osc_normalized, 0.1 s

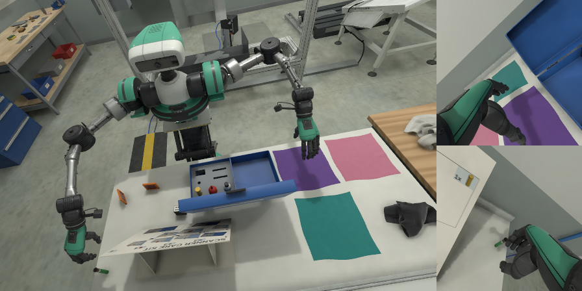R 662 -369 1002, -1 0 -100, 97 -25 -1, 33, tips 15 22 125, 21 70 125, 4 71 126, -12 72 121, -27 74 110. L 401 518 1048, 0 0 -100, -100 0 0, 96, tips 15 12 123, 21 -106 124, 4 -106 125, -13 -107 122, -28 -104 102. Base. Camera 894 201 1781, -62 -4 -78, 12 98 -14

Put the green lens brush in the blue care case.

[0.100, -0.026, -0.004, -0.007, 0.005, -0.017, 0.32, 0.000, 0.000, 0.000, 0.000, 0.000, 0.000, 0.000, 0.000, 0.000, 0.000, 0.000, 0.000, 0.000, 0.000, 0.000, 0.000, 0.000, 0.000, 0.000, 0.000, 0.000, -1.00, 0.000, 0.000, 0.000, 0.000, 0.000, 0.000, 0.000, 0.000, 0.000, 0.000, 0.000, 0.000, 0.000, 0.000, 0.000, 0.000, 0.000, 0.000]
